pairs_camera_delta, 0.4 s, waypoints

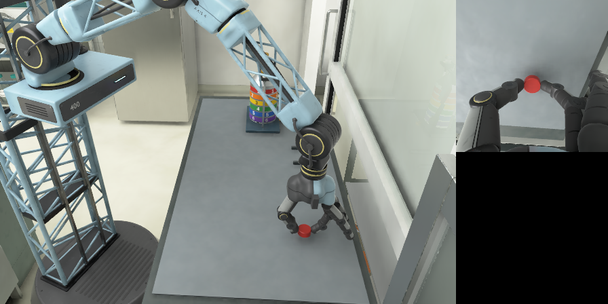R 201 194 1007, 0 83 56, 100 1 -2, 29, tips 0 -27 175, 30 110 168, 0 25 177, -30 110 168. Base. Camera 787, -1 -82 -57

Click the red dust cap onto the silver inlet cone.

position x=-10 y=-95 z=+49 rotation rx=-0.2 ry=-0.6 rz=-0.1 grip=-15 thumb thumb_x=+0 thumb_y=+10 thumb_z=-3 index index_x=+0 index_y=-13 index_z=+7 middle middle_x=+0 middle_y=-16 middle_z=-5 ring ring_x=+0 ring_y=-13 ring_z=+7 | base forward=+0 left=+0 turn_left=+0.0
